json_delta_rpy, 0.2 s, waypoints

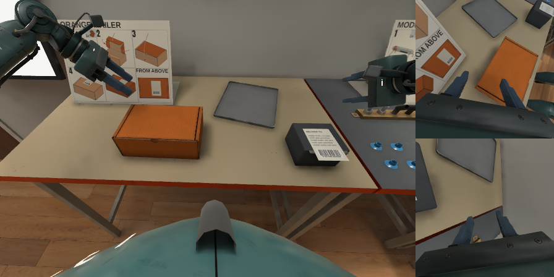R 572 -396 157, 75 14 -65, 64 12 76, 50. L 566 255 168, 20 -59 -79, -95 -32 0, 71. Base. Head 2 47. Camera 111 1 429, 68 2 -73, 3 -100 0

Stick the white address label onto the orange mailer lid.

{"right": {"position": {"x": -1.1, "y": 1.2, "z": 1.2}, "rotation": {"roll": -0.1, "pitch": -0.1, "yaw": 0.0}}, "left": {"position": {"x": -1.2, "y": 1.0, "z": 0.6}, "rotation": {"roll": -0.1, "pitch": -0.1, "yaw": 0.0}}, "base": {"forward": -16.8, "left": 16.0, "turn_left": -0.9}}
